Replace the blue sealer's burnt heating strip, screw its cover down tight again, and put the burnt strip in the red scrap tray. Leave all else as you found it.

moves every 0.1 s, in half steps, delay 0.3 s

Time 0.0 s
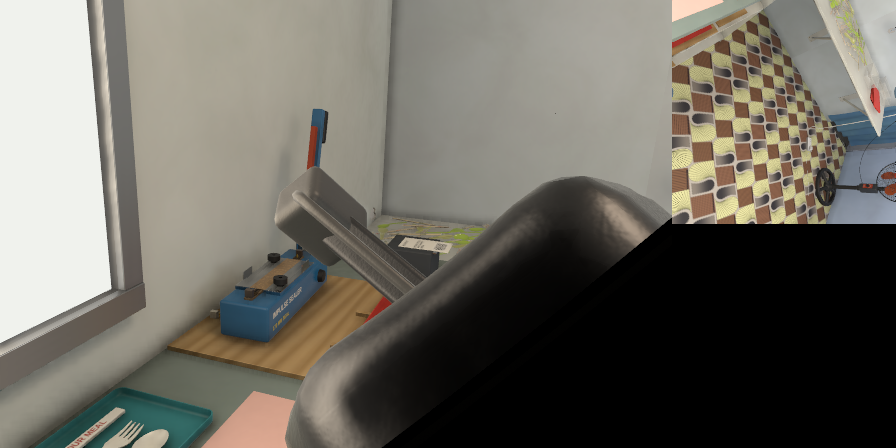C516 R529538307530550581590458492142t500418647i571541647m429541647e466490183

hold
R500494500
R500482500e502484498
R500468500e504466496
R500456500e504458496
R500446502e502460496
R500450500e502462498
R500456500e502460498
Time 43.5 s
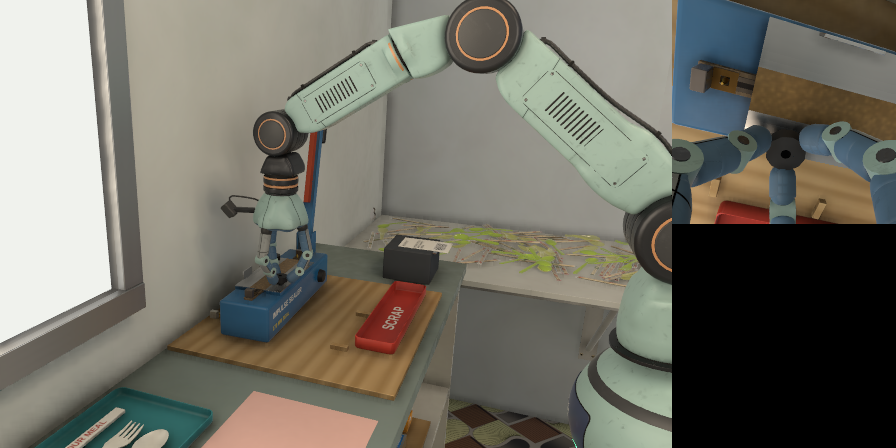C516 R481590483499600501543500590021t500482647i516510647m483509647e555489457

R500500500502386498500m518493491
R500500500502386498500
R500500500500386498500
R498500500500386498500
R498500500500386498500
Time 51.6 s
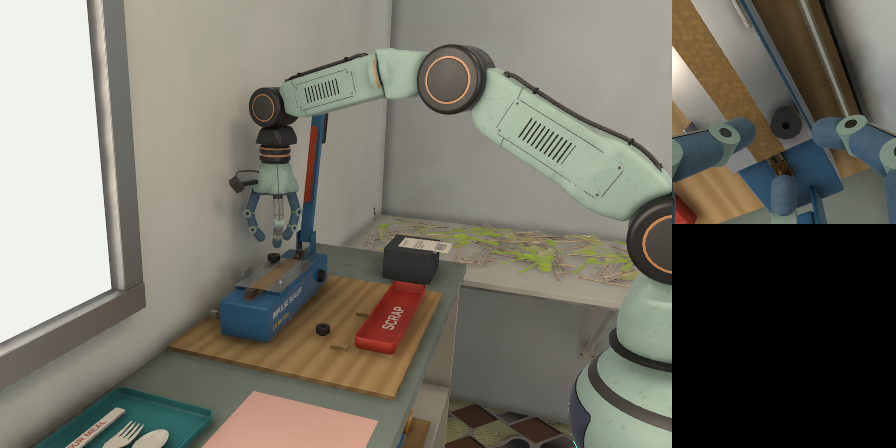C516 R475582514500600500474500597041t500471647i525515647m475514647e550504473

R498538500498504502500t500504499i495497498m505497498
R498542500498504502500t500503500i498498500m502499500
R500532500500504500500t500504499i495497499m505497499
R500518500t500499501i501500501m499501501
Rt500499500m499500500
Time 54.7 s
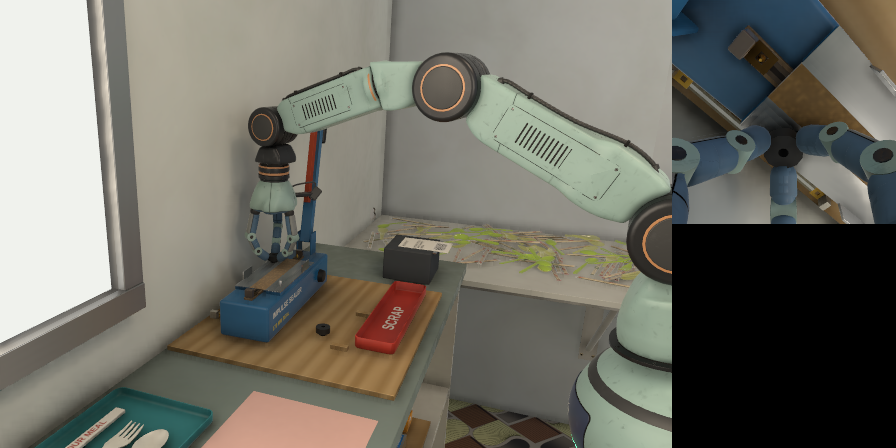C516 R474591514500600500506500400020t500482646i515509647m484509646e548507473

Rt500507497i489493495m510496496
Rt500505498i492495496m508497497
R498498500500504500500t500502499i497498499m503499499
R498498500500514500500t500499500i501500500m499500500
R500500500500554500500t500497500i502501500m497501500
R500500500500596500500
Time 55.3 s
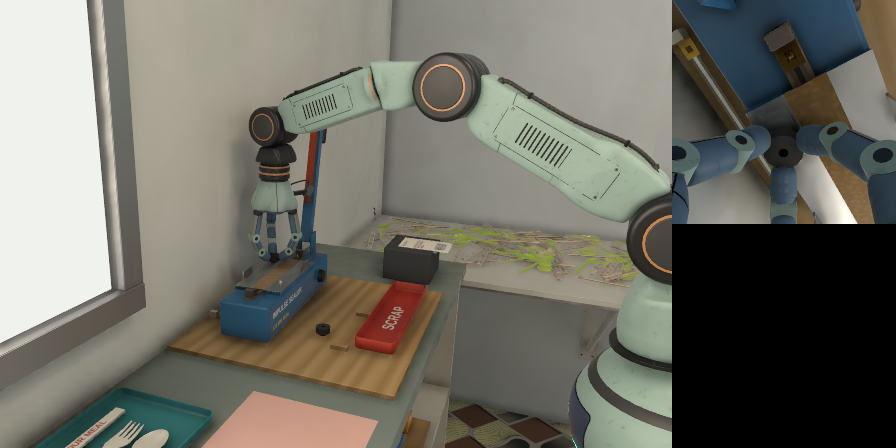C516 R474591514499600500524500403020t500481646i516509647m484509646e549507473

R500500500500616502500
R500500500500618502500t500501500
R500500500500618502500t500501500i502502500m500501500
R500500500498618500500t500500501m499501500
R500500500498622502500t500499500
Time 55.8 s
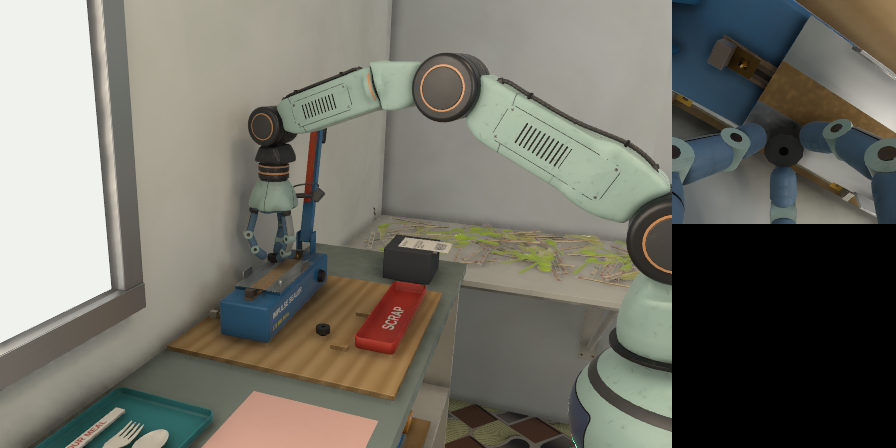C516 R474591514499600500464500407026t500478646i518510647m482510646e549507473

R500500500500622502500t500499500
R500500500500622502500
R500500500498620502500
R500500500498620502500
R500500500498620500500t500499500
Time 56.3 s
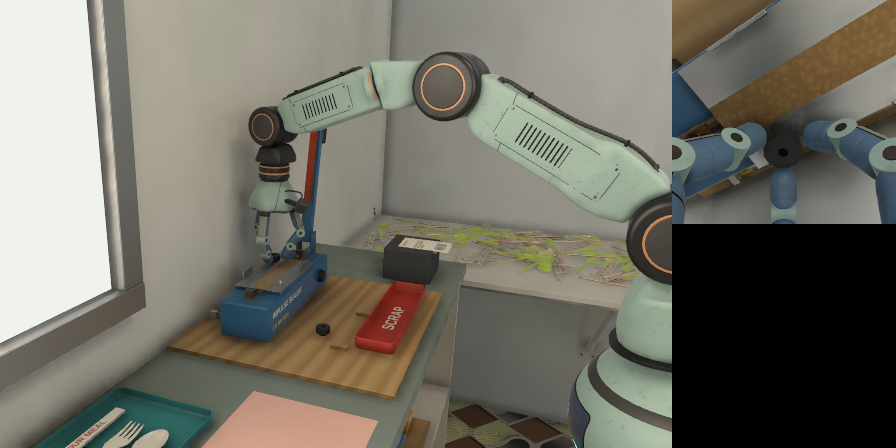C516 R474591514499600500400499491028t500478646i520512647m481511646e549507473

R500500500498622500500
R500500500500610502500
R500500500500570502500
R500500500500524500500
hold
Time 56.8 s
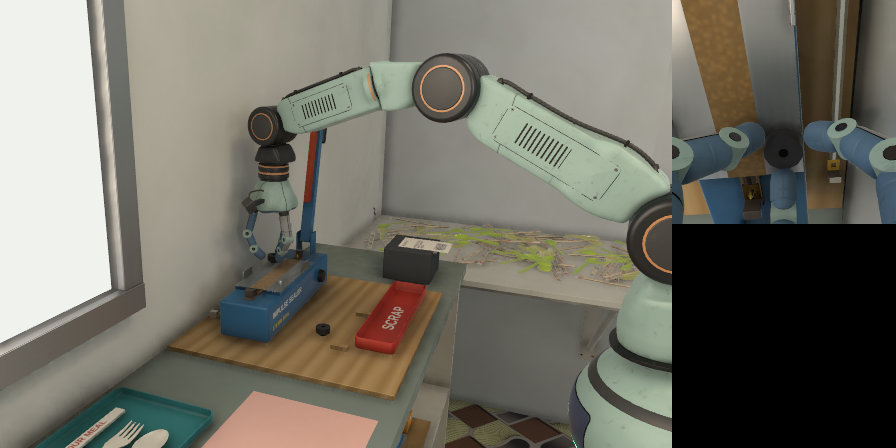C516 R474591514500600500449500586029t500477646i520512647m481511646e548508473

R500500500500500500500
Rt500504500i495497499m504498500
R500500500500496500500
R500500500500484500500t500504500m504498500
R500500500500444500500t500504500i496498500m500501500
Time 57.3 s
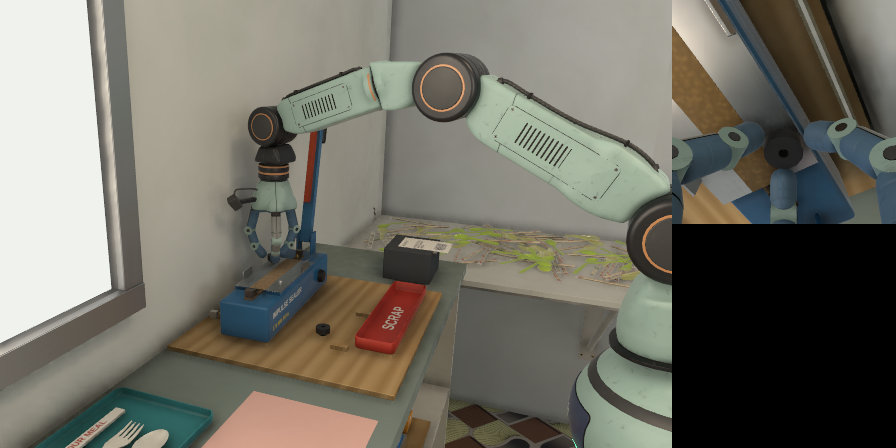C516 R474591514500600500478500597029t500477646i520512647m481511646e548507473

R500500500500404500500t500502499i497498499m504498498
R500500500502386498500t500506497i492494495m510495495
R500502500502380498500t500510495i487491492m516492492
R500500500500380498500t500511495i486491492m516492492
R500500500500380498500
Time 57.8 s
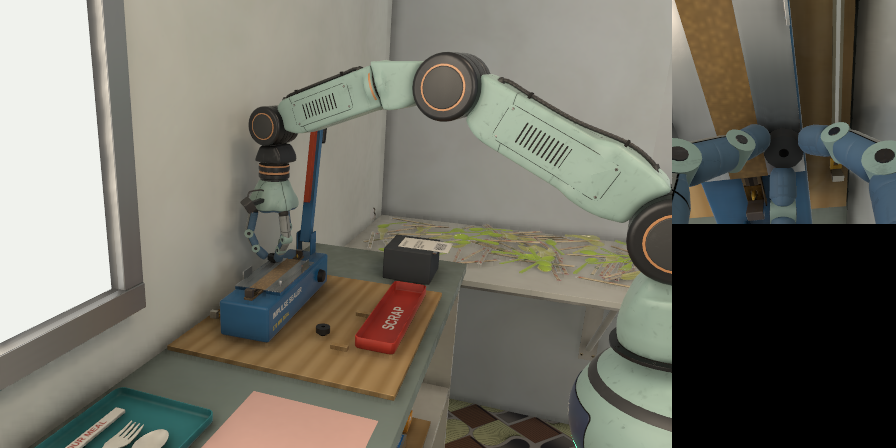C516 R474591514499600500433500574022t500481647i516510647m483509647e549507473

R500500500500380498500
R500500500502380498500
R500500500502378500500m515493493
R500500500500380500500
R500500500500382498500
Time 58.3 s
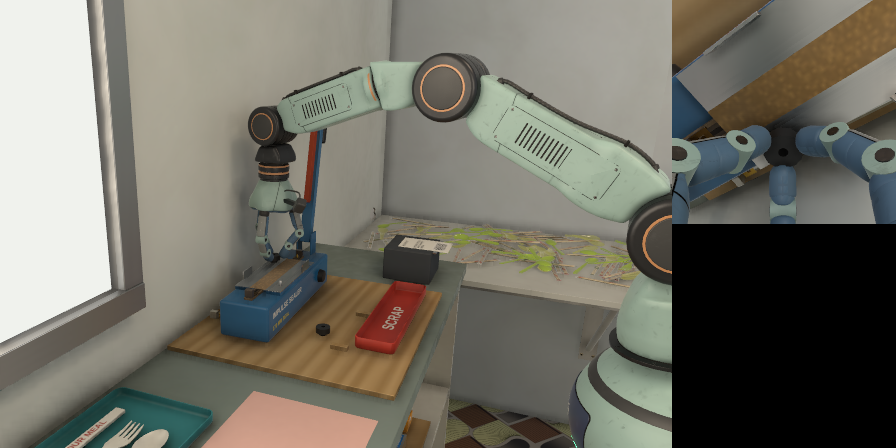C516 R474591514500600500404500473019t500482646i515509646m484508646e548507473

R500502500502380498500
R500502500502380498500
R500500500500390498500
R498500500500432500500
R500502500500472500500
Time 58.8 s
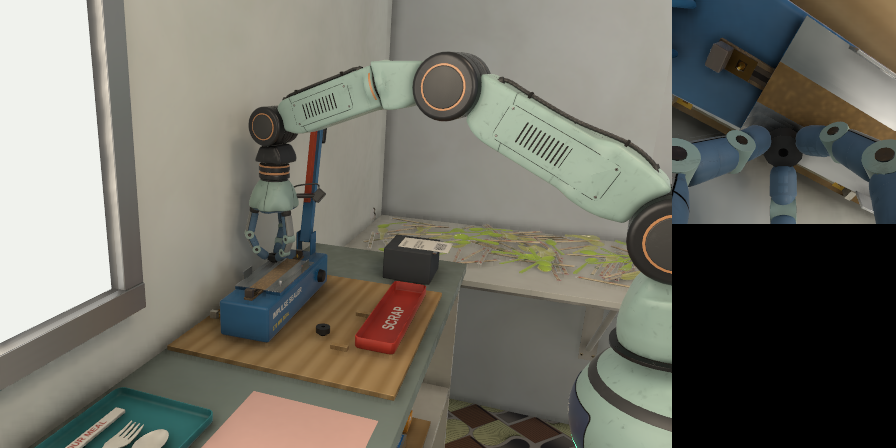C516 R474591514499600500483500401020t500482646i515509646m484508646e549507473

hold
Rt500509496i489493494m512494494
R498500500500502500500t500507497i491495496m510495496
R498500500500504500500t500502499i497498499m503498499
R500500500500514500500t500499500i501500500m499500500
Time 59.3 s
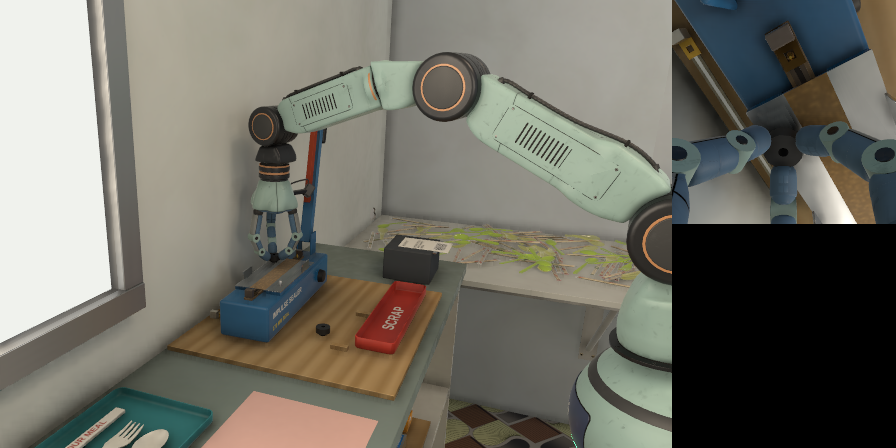C516 R474591514500600500525500403019t500482646i515509646m484509646e549507473

R500500500500556500500t500497500i502501500m497501500
R500500500500598502500
R500500500500614502500
R500500500500620502500
R500500500498620502500i501501500m499501500
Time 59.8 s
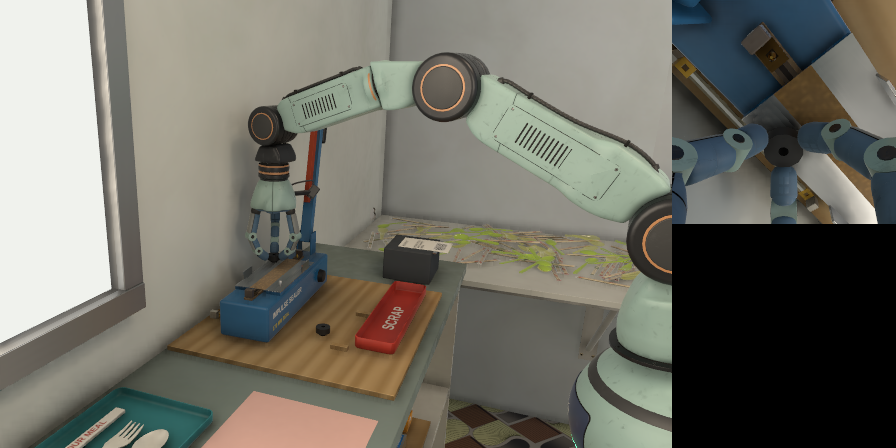C516 R474591514500600500496500400024t500479646i518509646m483510647e548507473

R500500500498622502500t500499500
R500500500498618500500i501501500m499501500
R498500500498618500500i501501500
R500500500500620502500
R500500500500622502500
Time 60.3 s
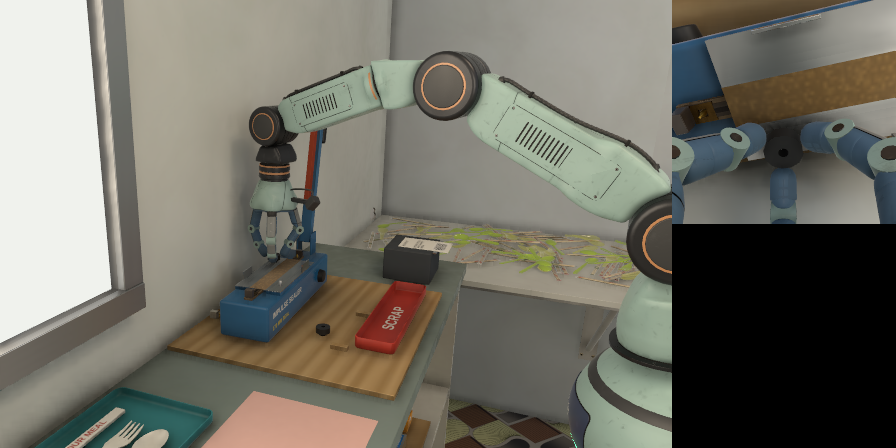C516 R474591514499600500409499459027t500478646i519510646m481511646e549507473

R500500500500622502500
R500500500498622502500
R500500500498620502500
R500500500500612500500
R500500500500572500500
